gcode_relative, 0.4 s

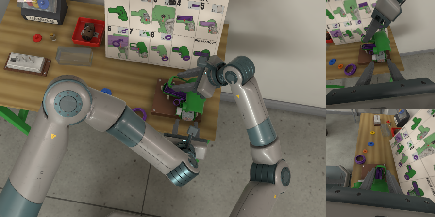R 698 -99 126, 12 63 -77, 98 -19 0, 41. L 558 -148 107, 71 2 -71, 2 -100 0, 50. Base. Camera 210 -124 1150, 35 6 -94, 18 -98 1

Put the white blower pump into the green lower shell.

T1 G91 G1 X-0.6 Y7.0 Z-33.3 A-0.2 B0.2 C-0.5 S31.3
T2 G91 G1 X-0.1 Y-0.1 Z0.0
